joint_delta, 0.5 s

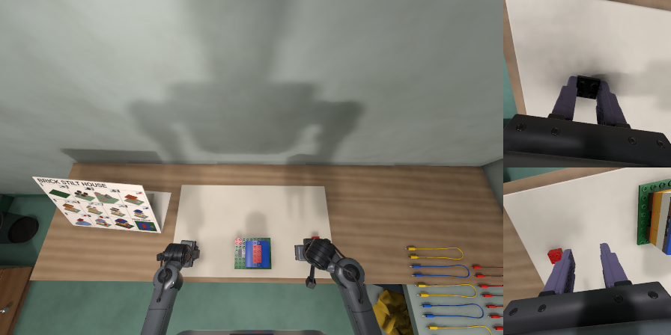R joints -35 9 -4 120 -44 -82 53, 199 -200 930, 0 0 -100, 1 100 0, 39. L joints -34 1 1 101 -4 -66 -90, 195 253 823, 0 0 -100, 100 -6 0, 31. Torso joints 658. Base. Head 0 68. Camera 217 0 1766, 37 0 -93, 0 -100 0

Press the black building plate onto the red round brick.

R500499501500500500499500 L465520457630517407534469 B500500500 E500500
